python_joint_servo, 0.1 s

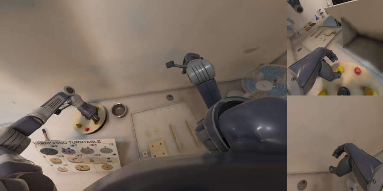R joints 74 46 -65 135 7 -100 44, 433 -366 422, 35 -24 -91, 74 -52 42, 36, tips 15 21 124, 23 72 125, 7 72 125, -10 40 66, -22 39 59. L joints 43 65 -99 53 105 -94 -111, 417 255 129, -19 12 -98, 59 81 -2, 41, tips 15 -19 124, 23 -74 126, 6 -75 126, -10 -40 66, -22 -39 59. Torso joints 689. Base. Head -17 57. Camera 101 -21 787, 52 -16 -84, -30 -95 0
right.servo_j([1.294, 0.802, -1.126, 2.351, 0.116, -1.744, 0.764])
right.gripper.move(0.036)
right.move_thumb(0.015, 0.021, 0.124)
right.move_index(0.023, 0.072, 0.125)
right.move_middle(0.007, 0.072, 0.125)
right.move_ring(-0.010, 0.040, 0.066)
right.move_little(-0.022, 0.039, 0.059)
left.servo_j([0.745, 1.129, -1.731, 0.932, 1.834, -1.632, -1.943])
left.gripper.move(0.041)
left.move_thumb(0.015, -0.019, 0.124)
left.move_index(0.023, -0.074, 0.126)
left.move_middle(0.006, -0.075, 0.126)
left.move_ring(-0.010, -0.040, 0.066)
left.move_little(-0.022, -0.039, 0.059)
torso.move(0.689)
base.move(0.000, 0.000, 0.000)
head.move(-0.305, 0.996)

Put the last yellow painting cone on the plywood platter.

right.servo_j([1.292, 0.804, -1.125, 2.351, 0.117, -1.746, 0.764])
right.move_ring(-0.010, 0.040, 0.065)
right.move_little(-0.021, 0.039, 0.059)
left.servo_j([0.806, 1.235, -1.696, 1.054, 1.893, -1.718, -1.863])
left.move_middle(0.006, -0.076, 0.126)
left.move_little(-0.021, -0.039, 0.059)
